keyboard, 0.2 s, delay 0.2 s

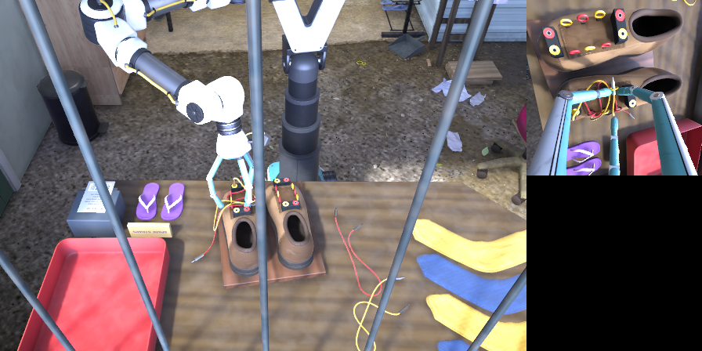R -67 917 786, 13 95 -29, -54 -18 -82, 44, tips 0 -13 198, 11 6 200, -52 30 200. Base. Camera 1835, -1 72 69, 100 2 0

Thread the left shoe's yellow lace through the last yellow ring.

> a1 r9 w2 i1 q1 j1 z7 thumb 0 6 -1 index -1 -7 -3
